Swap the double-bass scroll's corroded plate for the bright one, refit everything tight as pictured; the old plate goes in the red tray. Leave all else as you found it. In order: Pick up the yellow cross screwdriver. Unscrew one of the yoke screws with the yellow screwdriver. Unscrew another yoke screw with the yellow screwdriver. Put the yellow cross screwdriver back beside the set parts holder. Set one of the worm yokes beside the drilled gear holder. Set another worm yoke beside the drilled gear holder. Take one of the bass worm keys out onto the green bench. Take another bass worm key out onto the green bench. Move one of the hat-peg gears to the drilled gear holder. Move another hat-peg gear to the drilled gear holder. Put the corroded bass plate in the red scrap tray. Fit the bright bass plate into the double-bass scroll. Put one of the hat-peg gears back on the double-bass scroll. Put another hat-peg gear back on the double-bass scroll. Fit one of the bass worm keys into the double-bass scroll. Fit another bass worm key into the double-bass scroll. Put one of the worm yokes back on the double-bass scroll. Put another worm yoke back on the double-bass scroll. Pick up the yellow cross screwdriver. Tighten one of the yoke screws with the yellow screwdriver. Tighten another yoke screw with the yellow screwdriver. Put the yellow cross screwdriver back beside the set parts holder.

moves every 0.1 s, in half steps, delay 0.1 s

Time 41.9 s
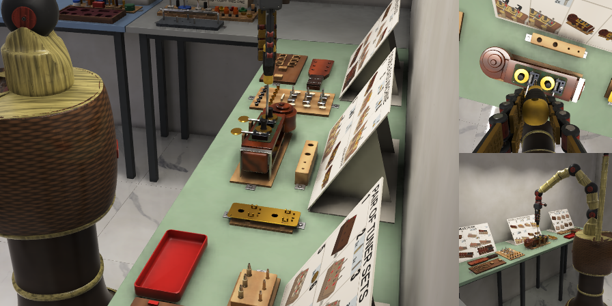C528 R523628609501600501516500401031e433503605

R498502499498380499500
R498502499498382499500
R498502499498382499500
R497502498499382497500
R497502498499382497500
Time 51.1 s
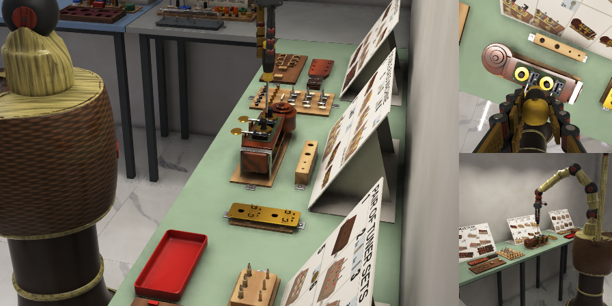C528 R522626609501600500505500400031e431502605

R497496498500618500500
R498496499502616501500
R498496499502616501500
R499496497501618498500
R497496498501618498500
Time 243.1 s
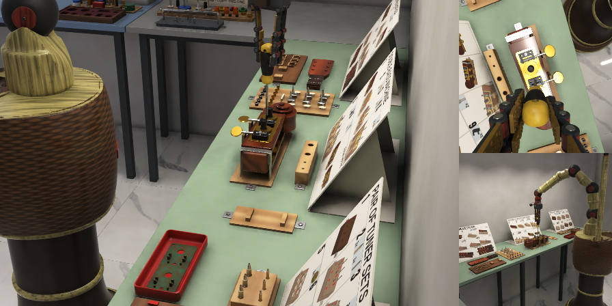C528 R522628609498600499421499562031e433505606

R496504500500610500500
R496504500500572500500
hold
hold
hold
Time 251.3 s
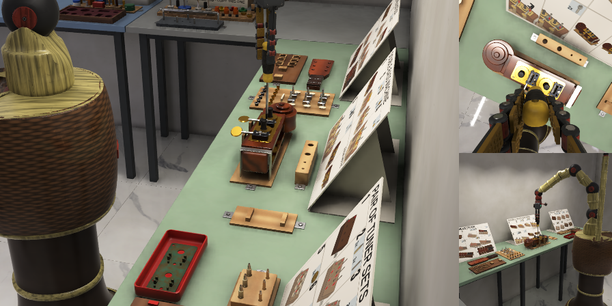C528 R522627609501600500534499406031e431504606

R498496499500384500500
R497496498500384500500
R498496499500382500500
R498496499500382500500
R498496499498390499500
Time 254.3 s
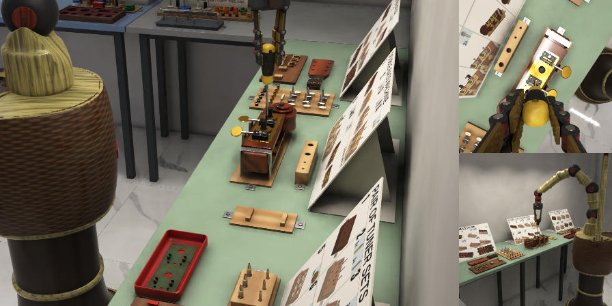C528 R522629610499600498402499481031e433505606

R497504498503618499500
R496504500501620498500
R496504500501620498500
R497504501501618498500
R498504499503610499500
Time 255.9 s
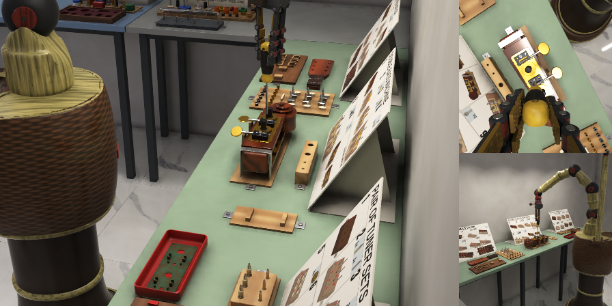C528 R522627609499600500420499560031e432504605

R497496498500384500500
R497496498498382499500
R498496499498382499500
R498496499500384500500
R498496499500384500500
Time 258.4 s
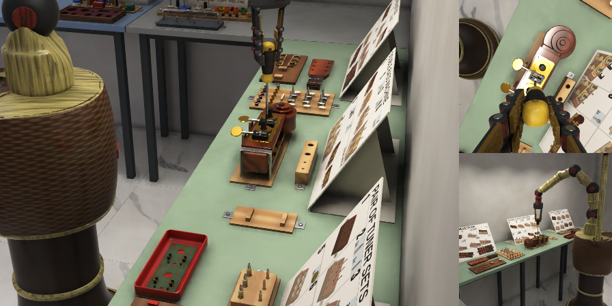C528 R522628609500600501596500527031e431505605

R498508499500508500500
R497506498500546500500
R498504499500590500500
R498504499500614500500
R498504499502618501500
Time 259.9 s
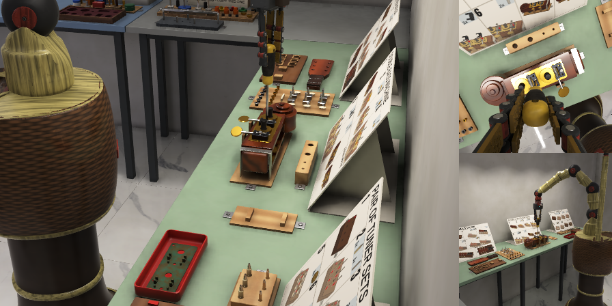C528 R522629610500600498434499425031e432505606

R497504498503618499500
R497504498503618499500
R497504498503618499500
R497504501503618499500
R497504501500620500500
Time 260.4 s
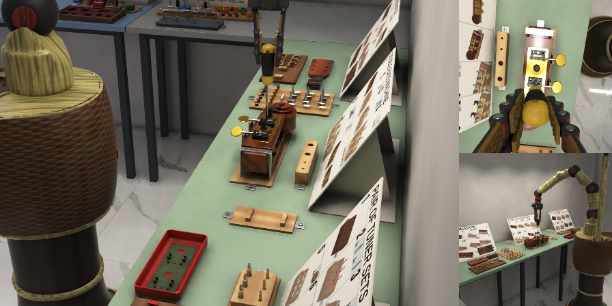C528 R522629609499600499403499522031e433505606

R497504501503620499500
R497504498503618499500
R497504498503610499500
R496504500501572498500
R497504501500528500500
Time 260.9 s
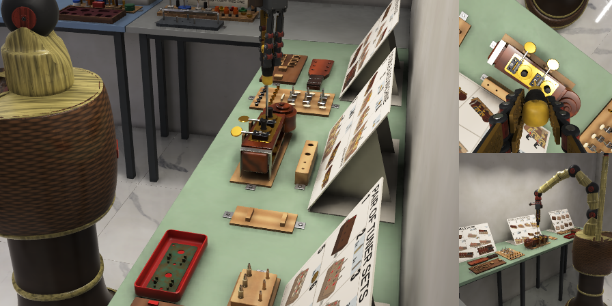C528 R522629609499600500468499595031e433505605

hold
hold
R497496498
R497488498501492498500
R497488498501452498500
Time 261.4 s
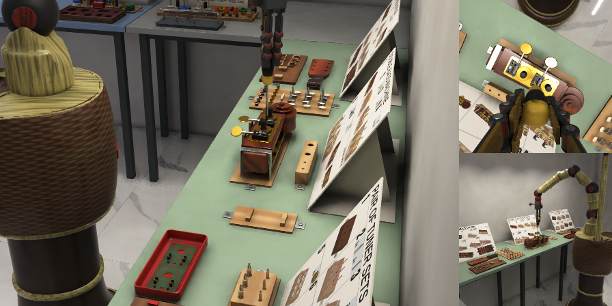C528 R523629610499600500472499596031e433505606

R497490498500410500500
R497494498500388500500
R498496499500384500500
R498496499500382500500
R498496499500382500500
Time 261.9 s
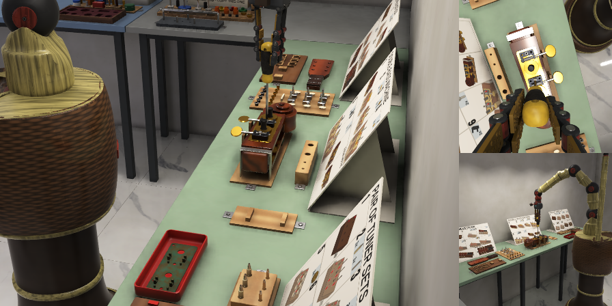C528 R522628610499600500409499541031e432505605

R498496499500384500500
R498496499498384499500
R498496499498384499500
R497496498500382500500
R498498496500382500500
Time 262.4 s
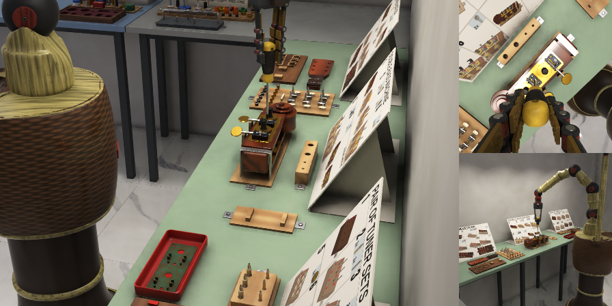C528 R523627610500600499420500440031e432504606

R499498497500384500500
R498496499500384500500
R498496499498382499500
R498496499498382499500
R498496499500384500500
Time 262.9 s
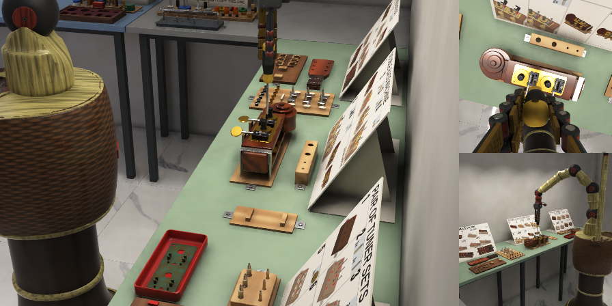C528 R523628609501600500514500401031e431504605

R498496499500384500500
R498498499500382500500
R498498499498382499500
R498496499498382499500
R497496498498382499500
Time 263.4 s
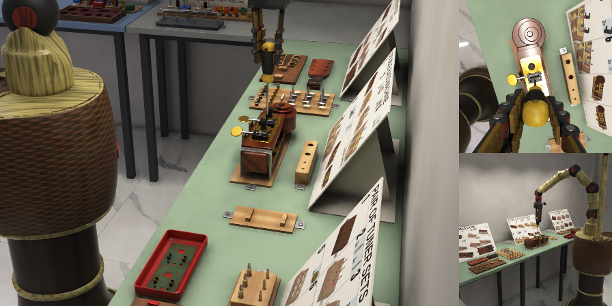C528 R523628610500600501594500465031e432504605

R497496498500392500500
R498496499500432500500
R498496499500474500500
hold
hold
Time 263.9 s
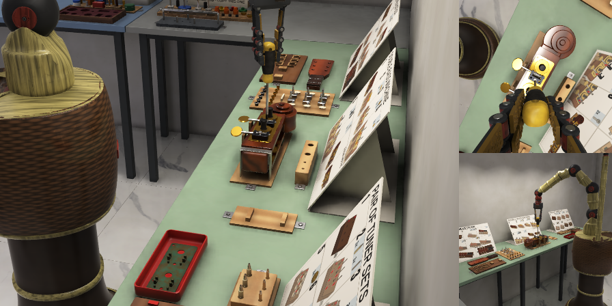C528 R523628610500600501596500527031e432504605

R498500499
R498502499500498500500
R498506499
R498506499500506500500
R497504498501536498500
R497502498501566498500
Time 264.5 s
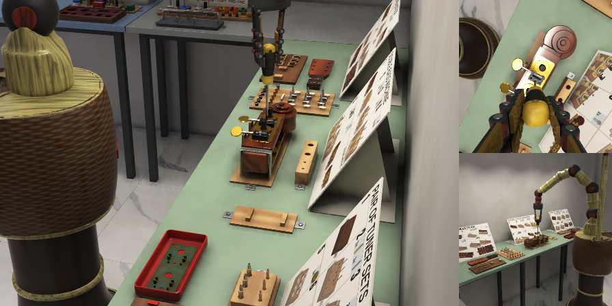C528 R523629610500600501596500526031e432505605

R497502498500584500500
R498502499502588501500
R498502499502588501500
R497502498500586500500
R497502498500586500500
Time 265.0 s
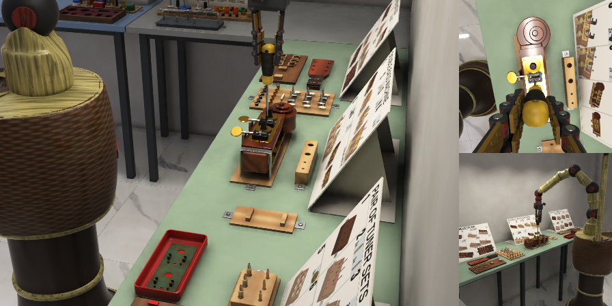C528 R523629610500600501591500458031e432505605

R497502498501588498500
R497502498501590498500
R498502499500586500500
R498502499502566501500
R497502498502544501500
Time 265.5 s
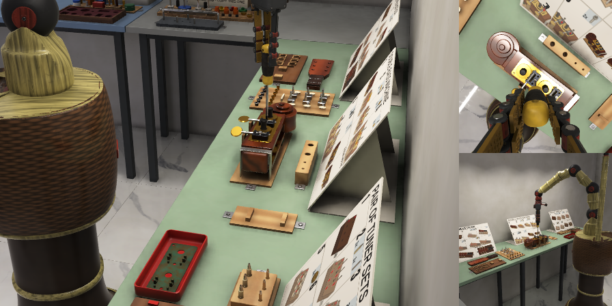C528 R522629610501600500536499407031e432505606

R497502498501534498500
R498496499500496500500
R498496499
hold
hold
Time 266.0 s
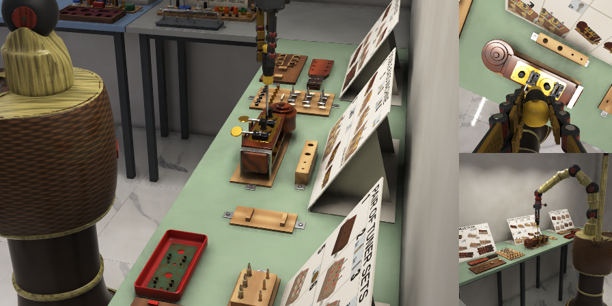C528 R523629610500600499523499403031e432505606

hold
R497476498500498500500
R498458496500494500500
R498454492500476500500
R494468487500454500500
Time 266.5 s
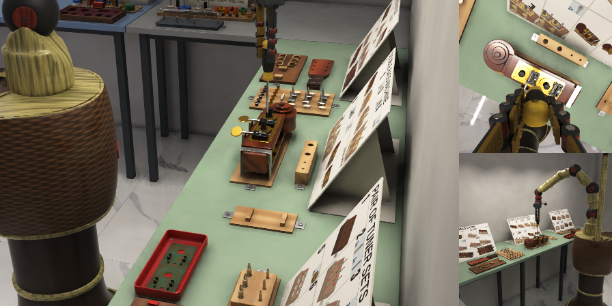C528 R523625609501600500525499403031e430503605

R493482480500428500500
R491490474500406500500
R492494470500392500500
R492496470498388499500
R490498469498386499500
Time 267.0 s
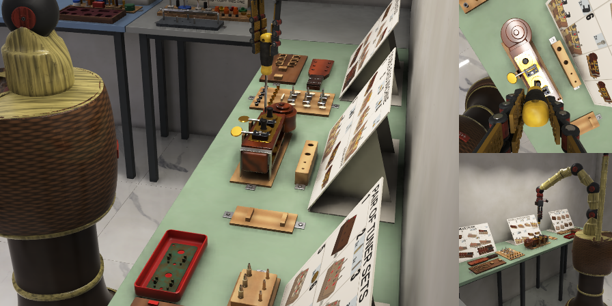C528 R521621604501600501581500442031e427502603

R489498471498386499500
R489496471500384500500
R489496471498384499500
R492496470498386499500
R491498472498390499500
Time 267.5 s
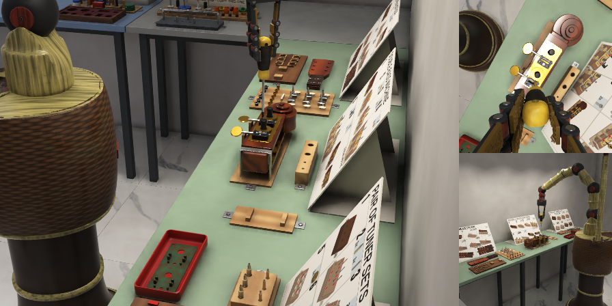C528 R519621597500600502591499542031e426501601

R493502475499406502500
R493508480499426502500
R495518488498452499500
R496524495498476499500
R496516500500492500500
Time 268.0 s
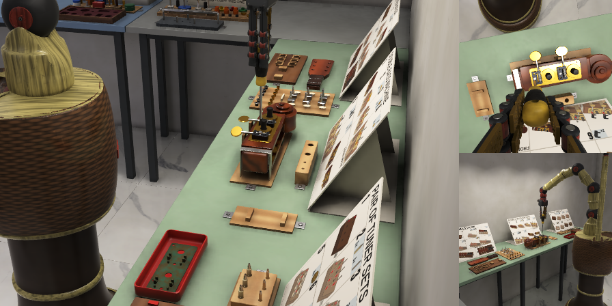C528 R518623591499600501537499593031e427502599

hold
R498496499
hold
hold
R498504499
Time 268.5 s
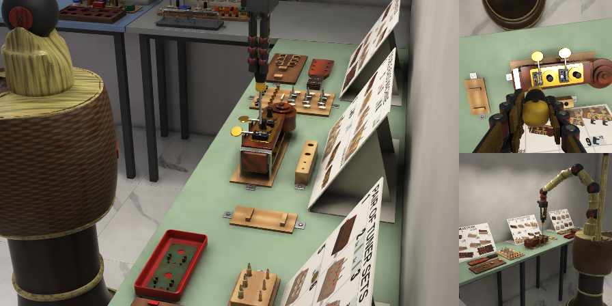C528 R517626591499600501534499594031e428502599

R499512502
R497514501
R498508499501506498500
R498502499500544500500
R497502501500588500500
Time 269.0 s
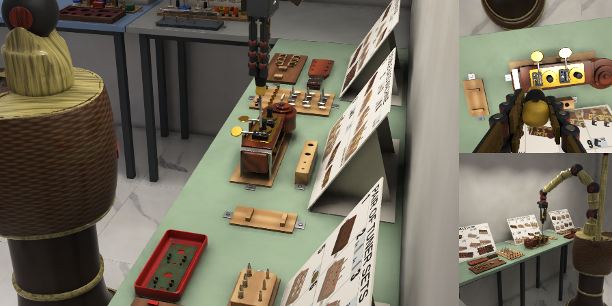C528 R517628591499600501535499594031e429503599

R497502501500610500500
R498502499500614500500
R498502499500614500500
R498502499500614500500
R498502499501614498500
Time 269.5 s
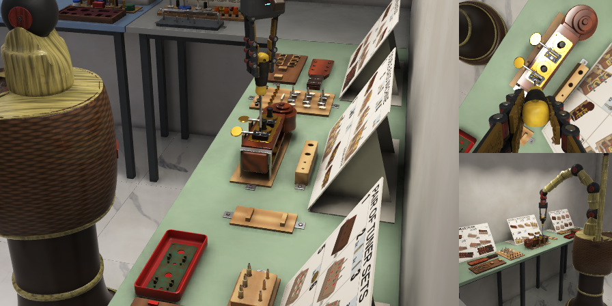C528 R518628591500600501596500529031e429503599

R498502499501614498500
R498502499501614498500
R498502499501614498500
R498502499501614498500
R498502499501616498500
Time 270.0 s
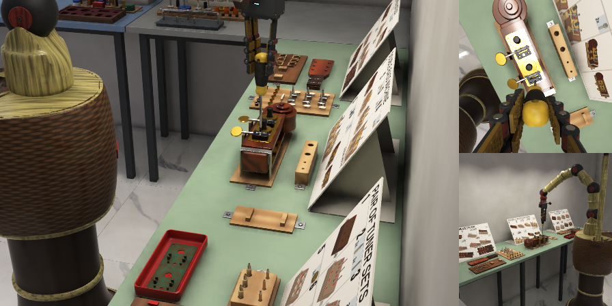C528 R518628591500600501574500433031e429503599

R497502501501616498500
R496502500499614497500
R497502498501614498500
R497502498501614498500
R498502499500614500500
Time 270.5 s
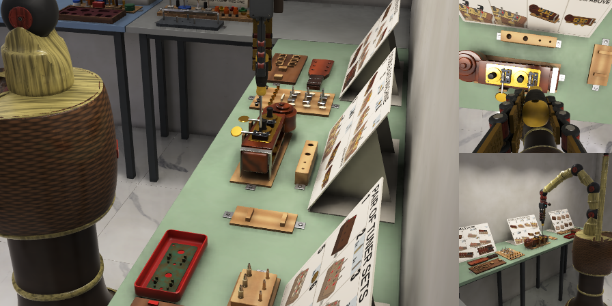C528 R518628591500600500480500402031e428503599

R497502501500614500500
R497502501501614498500
R496502500499614497500
R496502500501616498500
R498502499501616498500
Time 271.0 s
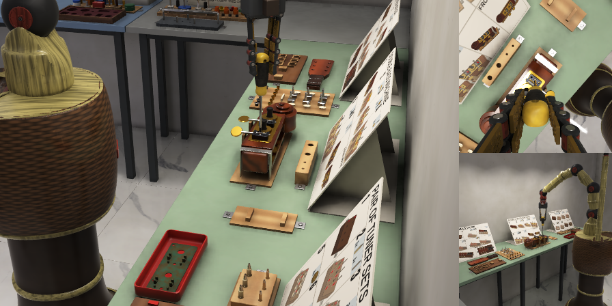C528 R518628591499600499406499467031e429503599

R498502499500614500500
R498502499500614500500
R497500501500614500500
R497500501499614497500
R497500501499614497500
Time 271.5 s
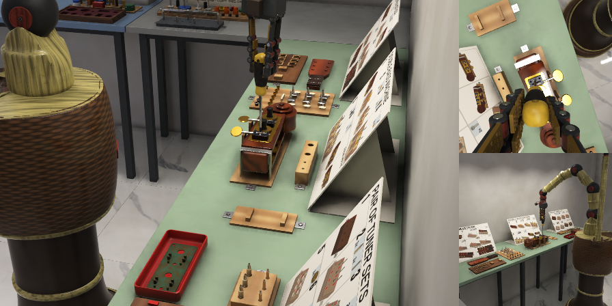C528 R518628591498600500424498565031e430503599

R498500499501608498500
R498500499500570500500
hold
hold
hold
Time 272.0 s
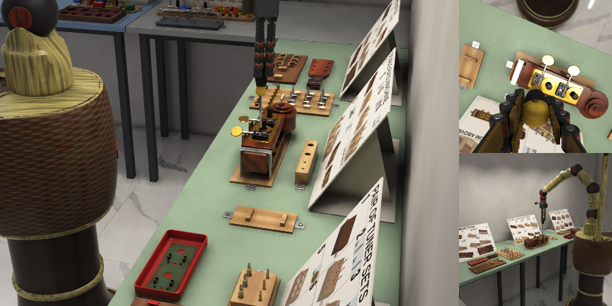C528 R518628591498600501485499599031e429503599

R497492498
R497484498501492498500
R497484498498452499500
R496490500498408499500
R497496501500388500500
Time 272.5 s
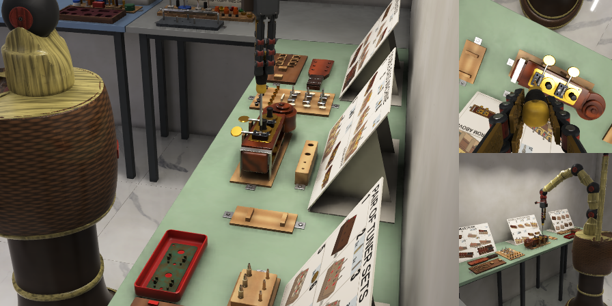C528 R518626591499600500471499596031e428502599

R499498502500384500500
R498498499500384500500
R498496499500384500500
R498496499500384500500
R497496501498382499500
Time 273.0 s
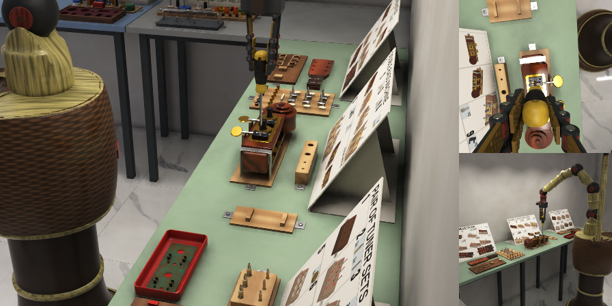C528 R518627591499600500403499523031e428502599

R497496501498382499500
R497496501498382499500
R498498499500384500500
R498498499499384502500
R498496499497384501500
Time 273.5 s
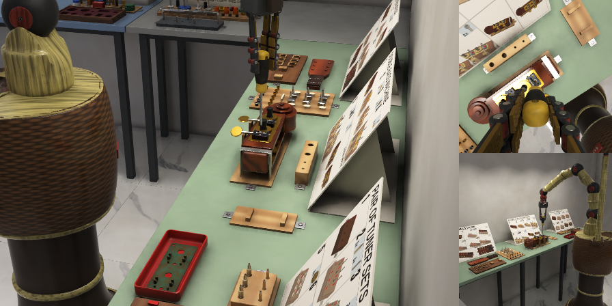C528 R518627591500600500433500426031e427502599

R498496499498382499500
R496496500500382500500
R496496500500382500500
R498496499500384500500
R498496499498384499500
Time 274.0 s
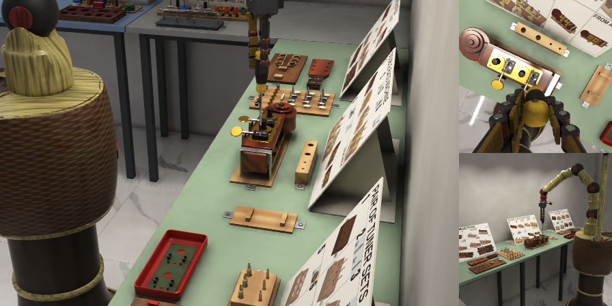C528 R517626591501600500533500406031e427502599

R498498499498382499500
R497498501498382499500
R497496501500384500500
R498496499500392500500
R498496499500430500500
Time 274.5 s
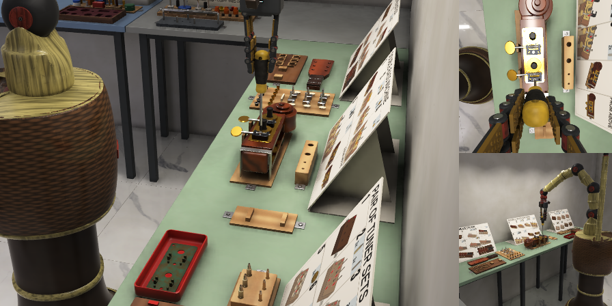C528 R518627591501600501599499484031e427502599

R498496499500472500500
hold
hold
R497502501
R497506501
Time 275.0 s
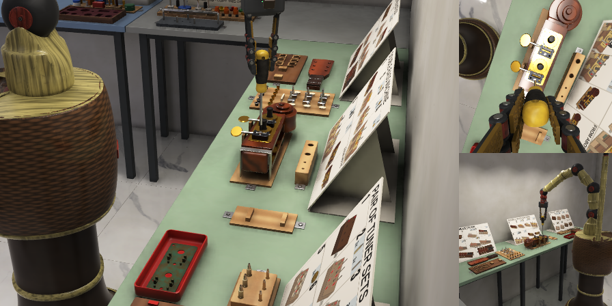C528 R518626591500600501599500515031e428502599

R497508501
R497506501500508500500
R497504501501546498500
R497502501501590498500
R497502501501614498500
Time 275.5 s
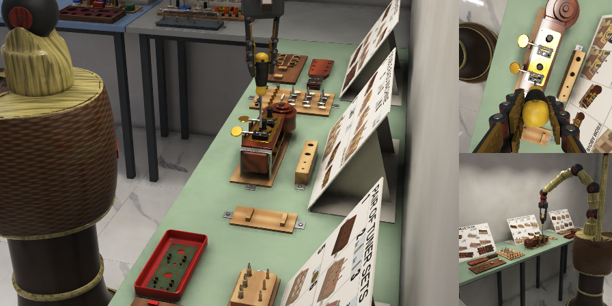C528 R518628591500600501600500502031e428503599

R498502499500618500500
R498502499500618500500
R498502499501618498500
R498502499501618498500
R498502499501618498500
